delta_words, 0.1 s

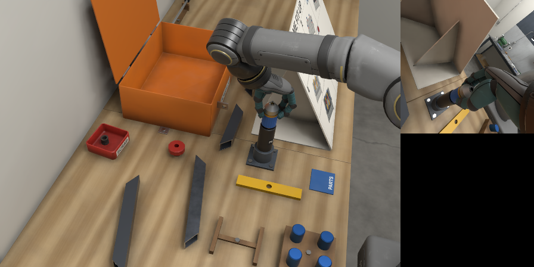R 162 604 656, -1 100 1, 99 1 14, 24, tips 13 20 104, 20 57 106, 5 57 105. Base. Camera 1608, 2 71 70, 100 -3 0

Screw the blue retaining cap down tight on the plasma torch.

R left 1 near 1 cw 16 close 15t501509498i499495499m500496499 B500500500
